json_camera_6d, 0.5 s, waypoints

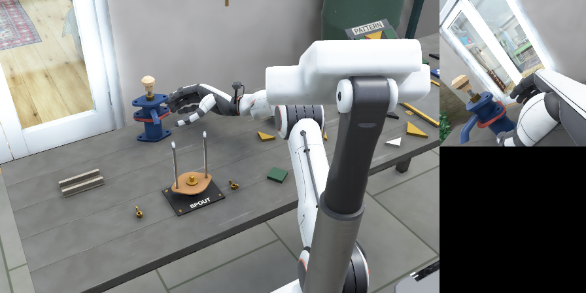R -147 -116 1535, -90 44 -5, -35 -65 67, 86, tips 21 13 177, 30 120 178, 5 120 178, -17 121 173, -39 123 155. Base. Camera 944, 0 -78 -62
{"arm": {"position": [-0.147, -0.116, 1.535], "rotation": [-0.267, -0.621, -0.737, -0.354, -0.648, 0.675], "gripper": 0.086, "thumb": [0.021, 0.013, 0.177], "index": [0.030, 0.120, 0.178], "middle": [0.005, 0.120, 0.178], "ring": [-0.017, 0.121, 0.173], "little": [-0.039, 0.123, 0.155]}, "base": [0.000, 0.000, 0.000]}

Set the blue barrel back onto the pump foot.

{"arm": {"position": [-0.208, -0.087, 1.531], "rotation": [-0.259, -0.619, -0.742, -0.360, -0.651, 0.669], "gripper": 0.081, "thumb": [0.021, 0.016, 0.177], "index": [0.030, 0.117, 0.178], "middle": [0.006, 0.116, 0.178], "ring": [-0.017, 0.118, 0.173], "little": [-0.039, 0.120, 0.155]}, "base": [0.000, 0.000, 0.000]}
